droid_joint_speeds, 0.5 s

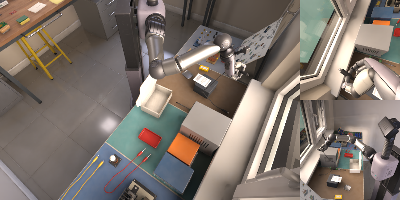R joints 160 90 44 106 74 84 -16, 494 -429 362, 89 15 -43, -28 -57 -77, 2, tips 15 29 90, 15 48 91, 6 38 53, -8 37 46. Torso joints 809. Base. Camera 111 -967 1003, -6 51 -86, 100 5 -4

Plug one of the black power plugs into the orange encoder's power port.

[0.11, 0.08, 0.15, 0.15, -0.39, -0.15, -0.35, 1.00, 0.000, -0.002, 0.002, 0.000, 0.002, 0.002, 0.000, 0.000, 0.000, 0.000, 0.000, 0.000, 0.000, 0.000, 0.000, 0.000]
